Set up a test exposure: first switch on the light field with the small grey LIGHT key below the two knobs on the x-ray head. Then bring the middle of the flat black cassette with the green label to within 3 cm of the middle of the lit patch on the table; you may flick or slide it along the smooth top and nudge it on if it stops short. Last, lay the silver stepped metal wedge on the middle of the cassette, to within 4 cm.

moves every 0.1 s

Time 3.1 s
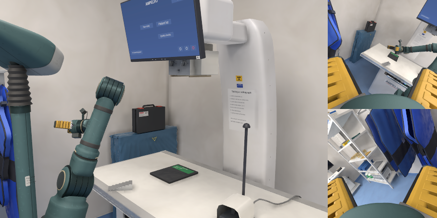C508 R369573579402507517518541589087e446522507 L268527475549507587585476453087e319527394

hold
R505496501500503499500
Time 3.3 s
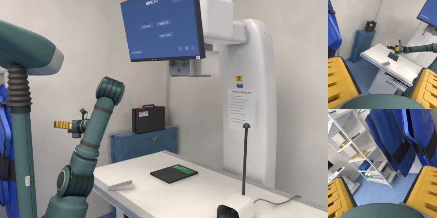C508 R369573579402507517519542589087e446522507 L268527475549507587585476453087e319527394

R512489503501507498500
R521482504502512497500
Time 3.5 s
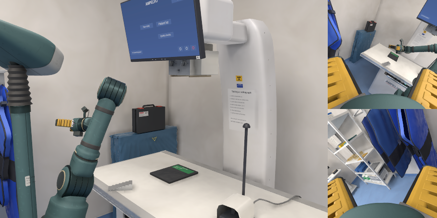C508 R372569580403509524526540588087e448522503 L268527475549507587585476453087e319527394

R527477506502516496500
R530475507502517495500
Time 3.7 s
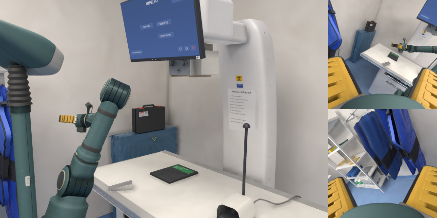C508 R378564581407511536538538585087e453523495 L268527475549507587585476453087e319527394

R531474507503518495500
R532474507504518494500
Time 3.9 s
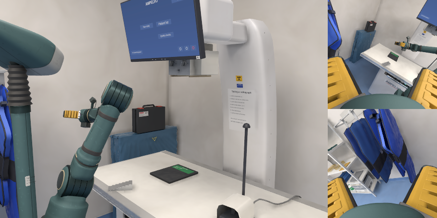C508 R385559583414514549550534579087e456525486 L268527475549507587585476453087e319527394

R533475506504518494500
R532477505504518494500
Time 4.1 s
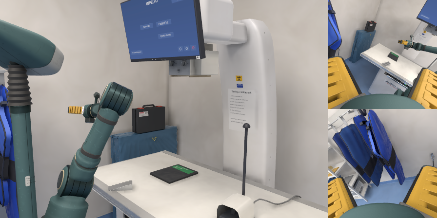C508 R393553584422516560562529573087e457526478 L268527475549507587585476453087e319527394

R532477505505518494460
R533477504506518494460
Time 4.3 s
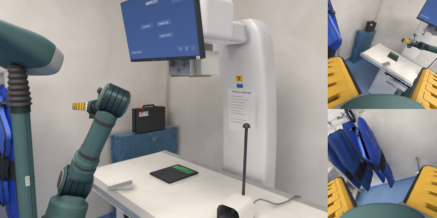C508 R400548585431517571572523565087e456527471 L268527475549507587585476453087e319527394

R533479503506517494460
R534480503506517494500
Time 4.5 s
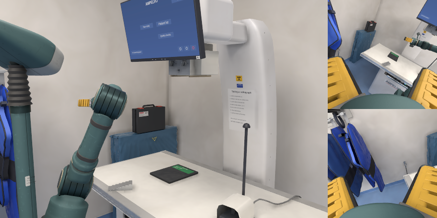C508 R407544586442516580581517556077e453527466 L268527475549507587585476453087e319527394

R533481503506517494460
R534481502507517494460
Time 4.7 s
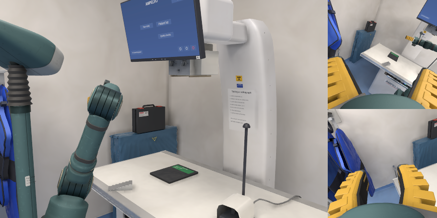C508 R415539586454515587589510545042e451527461 L268527475549507587585476453087e319527394

R534482501507517494460
R534484500508517494468
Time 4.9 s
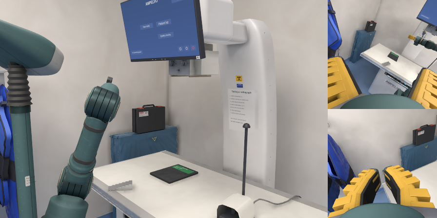C508 R422535586466511593594504534000e449528458 L268527475549507587585476453087e319527394

R534484500508516494500
R535485500508516495500
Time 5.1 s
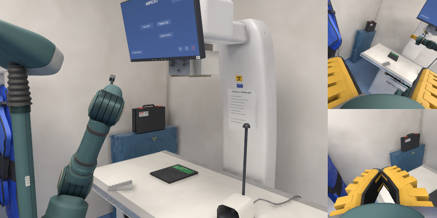C508 R430532586478507597597498523000e453531456 L268527475549507587585476453087e319527394

R536485499509517495500
R535486498509516495500
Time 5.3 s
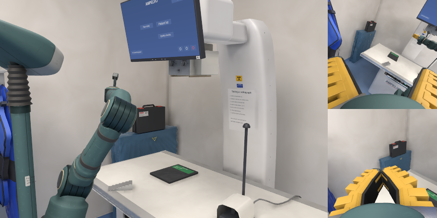C508 R437529586490501599599493510000e462536456 L268527475549507587585476453087e319527394

R534487498509516495500
R534488497510516494500
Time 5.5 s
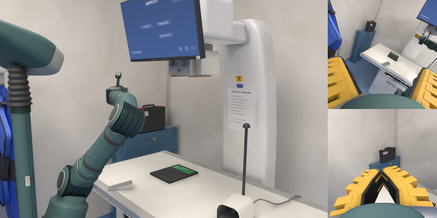C508 R445526586502494600599489498000e468540457 L268527475549507587585476453087e319527394

R535489497510516495500
R535490496510516496500
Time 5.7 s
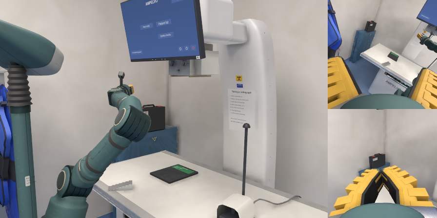C508 R453524585513486598598486485000e472544458 L268527475549507587585476453087e319527394

R534490495511516496500
R534491495511516496500
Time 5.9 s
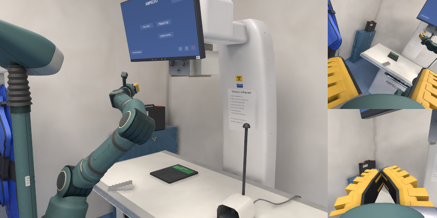C508 R460522584524477594595485472000e475546459 L268527475549507587585476453087e319527394

R535492495511516496500
R535493494511516497500
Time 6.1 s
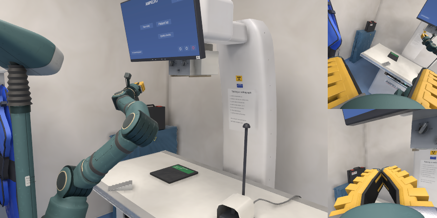C508 R468520583534469589590485460000e478548460 L268527475549507587585476453087e319527394

R534494494511515498500
R535494493511516498500
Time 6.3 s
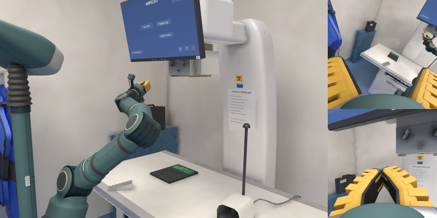C508 R476519581543462582585488449000e480550462 L268527475549507587585476453087e319527394

R535495493511516498500
R535496492512515498500
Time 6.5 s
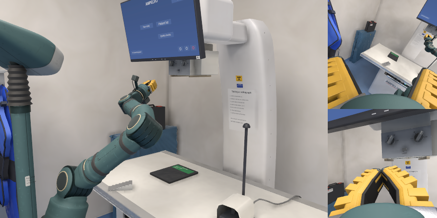C508 R484518580552454572578491438000e481550463 L268527475549507587585476453087e319527394

R533496492512514498500
R529497493510513499500
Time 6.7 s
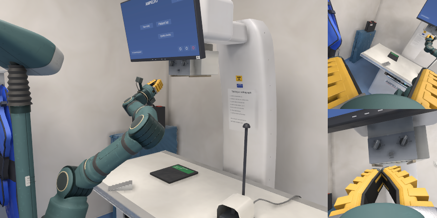C508 R491517578558448562571496430000e483551466 L268527475549507587585476453087e319527394

R522498495507510500500
R513499497505506500500
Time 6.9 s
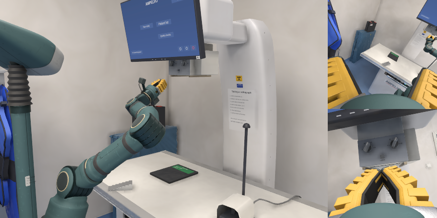C508 R495516577562445556566499425000e484551467 L268527475549507587585476453087e319527394

hold
R501500500500501500500
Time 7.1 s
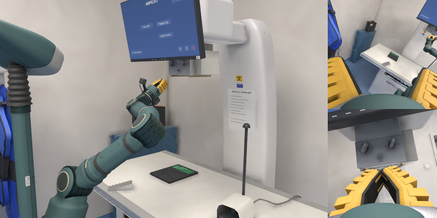C508 R496516577562444554566500425000e484551468 L268527475549507587585476453087e319527394

hold
hold
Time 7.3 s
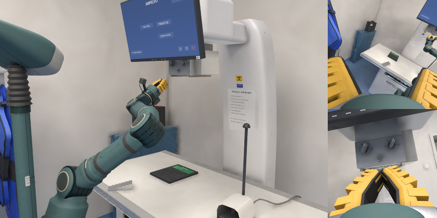C508 R496516577563444554565500424000e484551468 L268527475549507587585476453087e319527394

R503495505
R509488512
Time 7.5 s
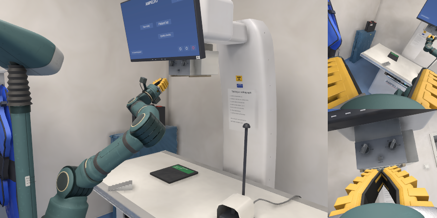C508 R497515578563444554566500424000e484551469 L268527475549507587585476453087e319527394

R515482518e497491515
R518478521e496489518
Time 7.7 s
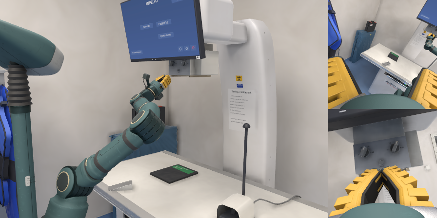C508 R500510583563444554565500424000e483549472 L268527475549507587585476453087e319527394

R519477521
R518479521
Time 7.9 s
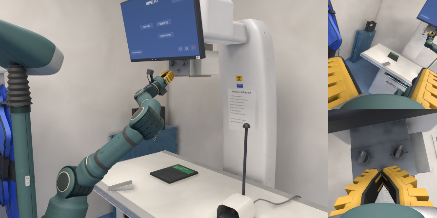C508 R505505587563444554565500424000e482547477 L268527475549507587585476453087e319527394

R517484519
R516490515
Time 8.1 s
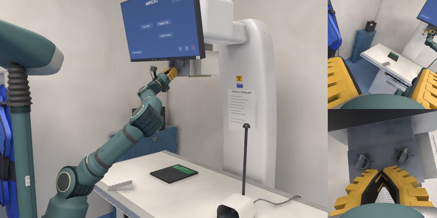C508 R508502591563444554565500424000e482545481 L268527475549507587585476453087e319527394

R514494512
R512497510
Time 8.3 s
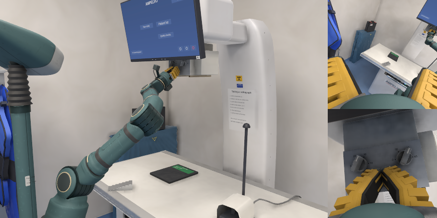C508 R511501594563444554565500424000e482545484 L268527475549507587585476453087e319527394

R508498507
hold
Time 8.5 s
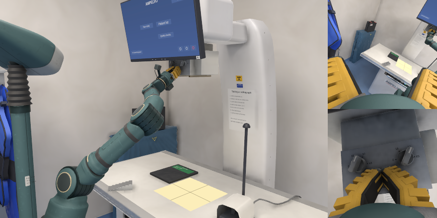C508 R512501595563444554565500424000e482545486 L268527475549507587585476453087e319527394

R502500502
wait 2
R496501497
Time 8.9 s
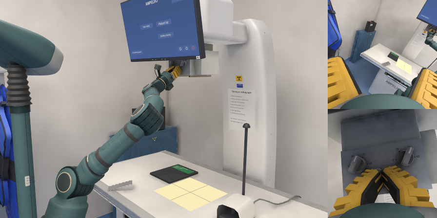C508 R512501595563444554565500424000e482545486 L268527475549507587585476453087e319527394

R487502489
R479511482
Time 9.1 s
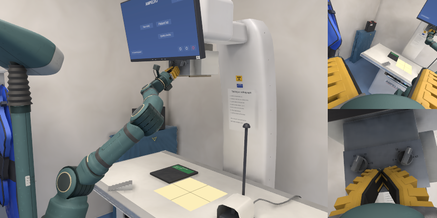C508 R510501593563444554565500424000e482545483 L268527475549507587585476453087e319527394

R474524478
R475537483499499502500
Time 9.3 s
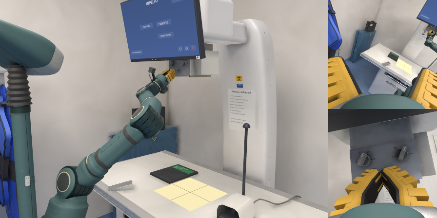C508 R504506588563444554566500424000e483547479 L268527475549507587585476453087e319527394

R480546492496499504500e502506487
R487549505493498507500e501503497
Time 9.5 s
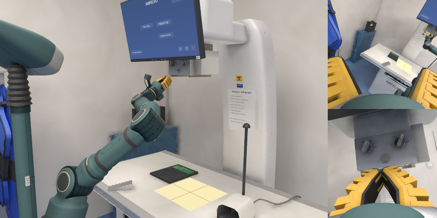C508 R500516586564448557566500425000e483548475 L268527475549507587585476453087e319527394

R493549517491496510500e502501507
R498547525489496511500
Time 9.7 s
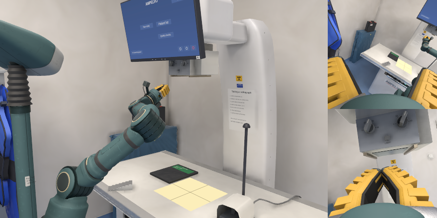C508 R498526589565456561568500427000e484549477 L268527475549507587585476453087e319527394

R500547528488496512540
R500547529488496512540
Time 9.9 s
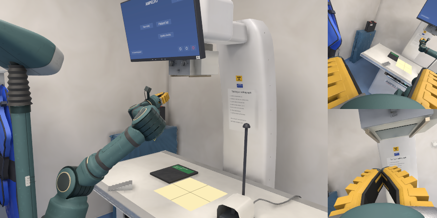C508 R498537595567467567571499429000e484548480 L268527475549507587585476453087e319527394

R499546528488496512540
R500546528487497512540
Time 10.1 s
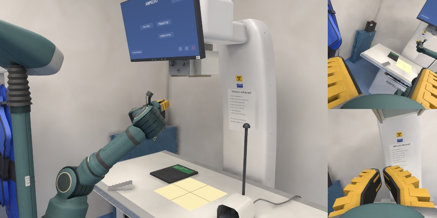C508 R498547602567479571573499431016e484548485 L268527475549507587585476453087e319527394

R500547528487497511540
R499546528488498511540
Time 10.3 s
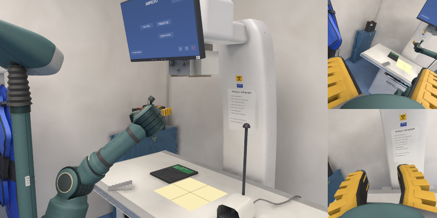C508 R498557608567492574574499433056e484547491 L268527475549507587585476453087e319527394

R500545527488498511531
R500546527487498511500
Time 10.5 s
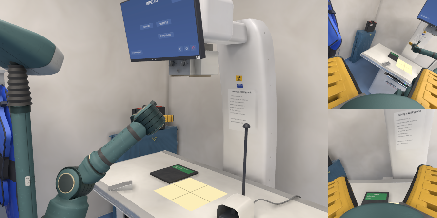C508 R498567614566504575575499434087e484547497 L268527475549507587585476453087e319527394

R500546527487499511500
R499546528487499511500
